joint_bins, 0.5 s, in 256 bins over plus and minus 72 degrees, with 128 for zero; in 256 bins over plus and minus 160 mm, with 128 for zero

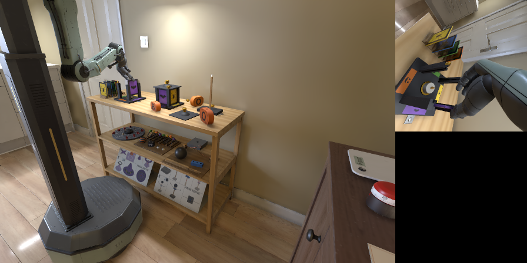R joints -27 -8 120 14 -66 -65, 489 238 939, 54 -10 -83, 16 99 -1, 43, tips 14 5 150, 28 67 149, 4 66 147, -13 48 80. Torso joints 741. Base. Camera -271 -1097 1185, 69 59 -42, 66 -75 3

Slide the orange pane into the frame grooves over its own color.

99 138 116 74 125 194 6 128 113 133 129 131 129 130 131 130 128 128 128 128 128 128 129
